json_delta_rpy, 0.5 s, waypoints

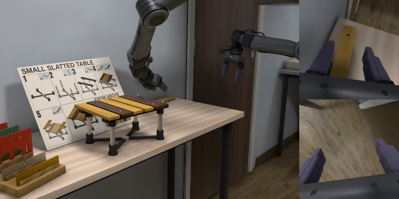R 395 -223 111, 14 8 -99, 96 -25 11, 94. L 552 134 80, 21 -80 -56, -97 -26 0, 53. Base. Camera -634 1214 415, 74 -63 -24, -65 -76 0

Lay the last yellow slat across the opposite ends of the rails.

{"right": {"position": {"x": -0.5, "y": 0.3, "z": -0.1}, "rotation": {"roll": 0.1, "pitch": 0.0, "yaw": 0.0}}, "left": {"position": {"x": 11.6, "y": -18.2, "z": -22.9}, "rotation": {"roll": 0.4, "pitch": -0.2, "yaw": -4.0}}}
